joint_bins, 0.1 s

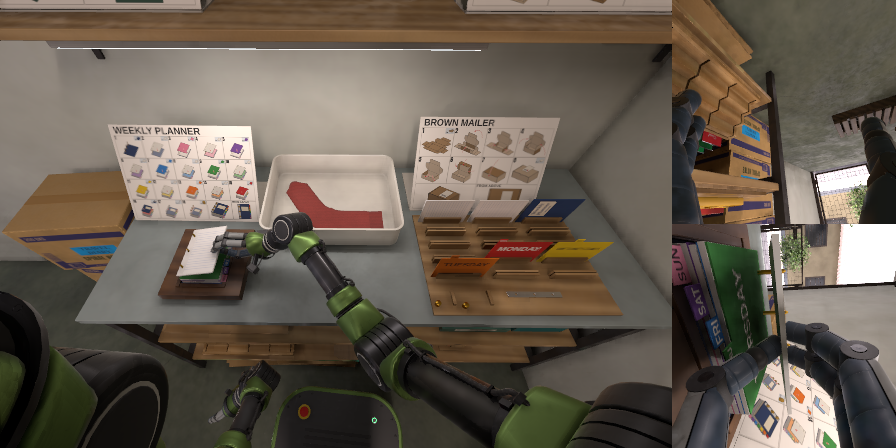R joints -42 28 74 34 -75 -55, 470 366 893, -9 99 -11, -3 11 99, 0, tips 0 -8 144, 12 7 146, -12 6 147. L joints 2 -22 69 -42 -88 -1, 159 366 460, 9 49 -87, -89 44 16, 126, tips 0 75 145, 12 -74 147, -12 -74 147. Torso joints 524. Base. Head 6 53. Camera 106 9 1522, 60 6 -80, 10 -100 0

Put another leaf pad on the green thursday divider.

128 128 130 128 127 128 0 128 121 132 128 135 132 128 135 132 128 128 128 128 128 128 255 128 128 128 128 128 128 128 128 128 128 128 128 128 128 128
